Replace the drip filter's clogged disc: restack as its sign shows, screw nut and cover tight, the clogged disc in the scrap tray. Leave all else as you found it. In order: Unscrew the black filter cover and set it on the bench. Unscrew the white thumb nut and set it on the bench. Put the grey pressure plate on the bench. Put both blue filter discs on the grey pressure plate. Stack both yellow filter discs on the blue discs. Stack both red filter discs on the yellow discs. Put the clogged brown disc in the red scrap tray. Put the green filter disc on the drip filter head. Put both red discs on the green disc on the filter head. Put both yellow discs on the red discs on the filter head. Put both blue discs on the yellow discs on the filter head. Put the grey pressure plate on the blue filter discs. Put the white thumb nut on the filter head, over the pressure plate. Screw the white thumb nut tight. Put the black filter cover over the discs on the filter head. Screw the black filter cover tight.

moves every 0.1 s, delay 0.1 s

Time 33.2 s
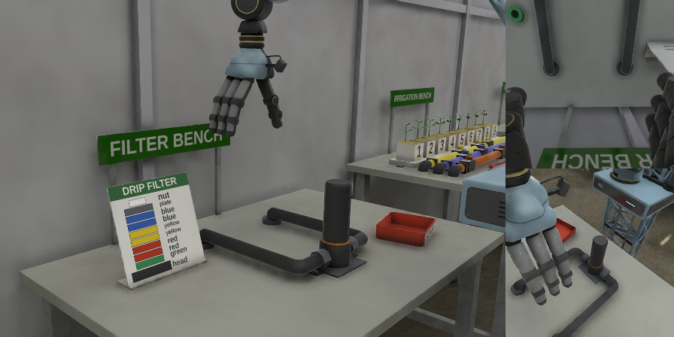C513 R501546557500600500427500432152t500408676i530590678m500590678r470590678e599426524

hold
Ri500503499r500503499
Ri500513494r500513494
Ri500520490r500520490
Ri500528483r500528483
Ri500521485r500521485
Ri500511491r500511491
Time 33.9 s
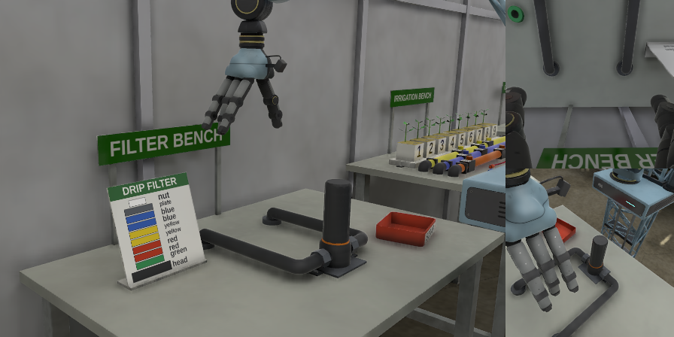C513 R501546557500600500427500432152t500407676i530619662m500590678r470619662e599426524

Ri500505496r500505496
hold
hold
Ri500505496r500505496
Re496499491
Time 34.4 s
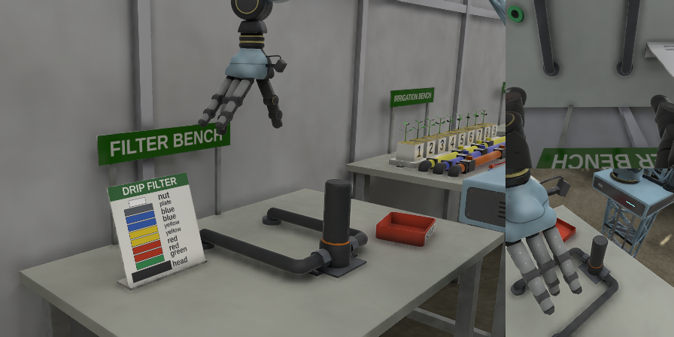C513 R501546557500600500427500432152t500407676i530622659m500590678r470622659e599426524

Re494498485
Re494498485
Re494499487
Re494499487
Re494499486
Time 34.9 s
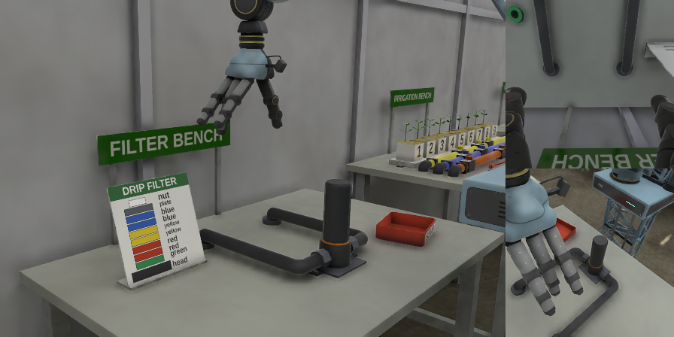C513 R501546557500600500427500432152t500407676i530625657m500590678r470625657e596425517

Re494499486
Re494500487
Re494500487
Re494501487
Re494501487
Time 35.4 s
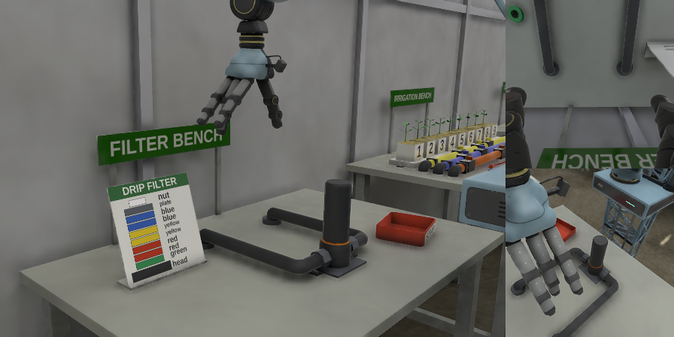C513 R501546557500600500427500432152t500407676i530625657m500590678r470625657e593425510

Re493501487
Re493501487
Re493501487
Re493502486
Re493502486
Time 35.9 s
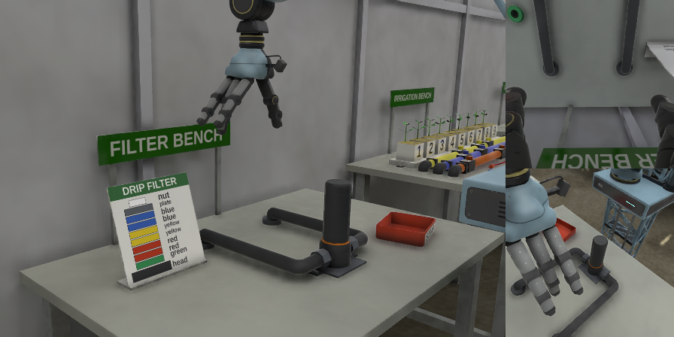C513 R501546557500600500427500432152t500407676i530625657m500590678r470625657e590426503

Re493503487
Re492503487
Re492503486
Re492503486
Re492504486
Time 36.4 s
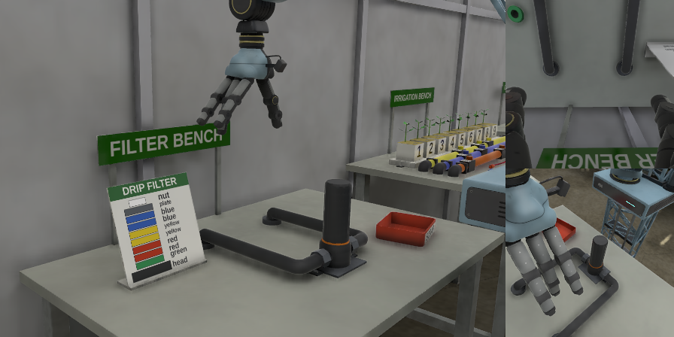C513 R501546557500600500427500432152t500407676i530625657m500590678r470625657e586427496

Re492505486
Re491505486
Re491505486
R501500500500501500500t500502500m500498500e492505486
R501500499500507500500t500505500m500495500e494504489
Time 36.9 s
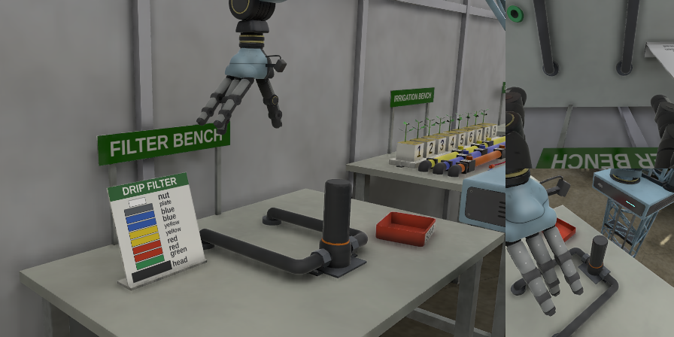C513 R501546557500600500426500433152t500409676i530625657m500589678r470625657e581430488

R502500498500515500500t500508500m500492500
R507500495500529500500t500510500m500490500
R512500491500540500500t500510500m500490500e501499481
R515499486500545500500t500509499m500490499e503499475
R517499484500546499500t500507499m500490499e505498474
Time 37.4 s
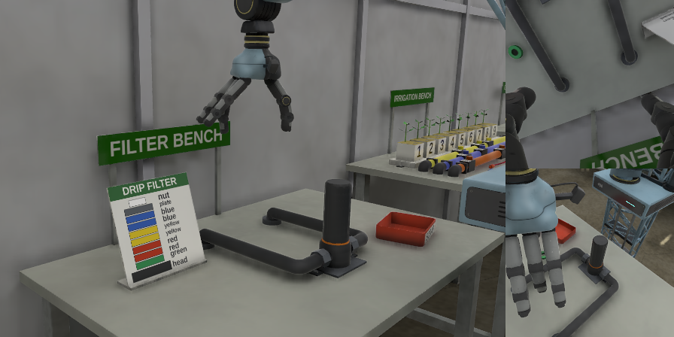C513 R505546553500600500402500483129t500422676i530625657m500574678r470625657e582429480

R519500484500546499500t500506500m500490500e507498474
R521500483500546500500t500506500m500490500e507498473
R521500482500546500500t500507500m500489500e508498472
R521500482500546499500t500508500m500488500e507499472
R522501482500546499500t500509500m500488500e506502470
